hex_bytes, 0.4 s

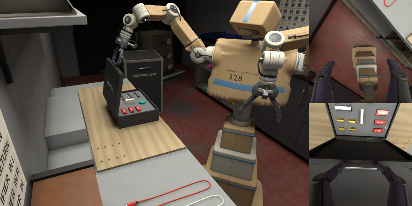R -222 345 1207, -40 90 -17, 38 -1 -92, 74, tips 0 -45 146, 0 45 147. L 430 457 793, 0 100 0, -92 0 39, 126, tips 0 75 146, 0 -74 147. Base. Camera 686, 0 45 90, 100 1 0

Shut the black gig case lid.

C898057D480C8E17F088B800800800800800800800800800800800800000800800800800800800800800800
